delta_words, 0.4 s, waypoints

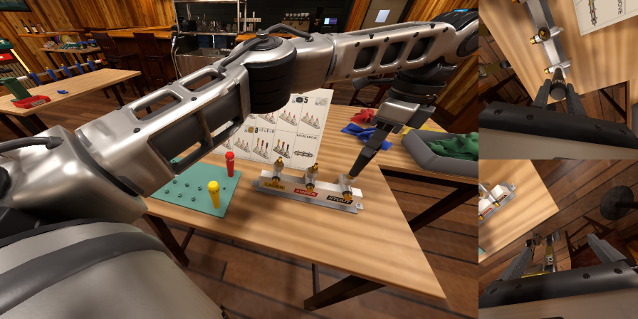R 423 145 35, 0 100 0, 82 0 -57, 110. L 315 235 301, 0 100 0, 76 0 65, 30. Base. Head 34 42. Camera 456, 0 67 74, 100 0 0

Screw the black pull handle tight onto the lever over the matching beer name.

L up 1 cw 43 close 30 B500500500 E499500
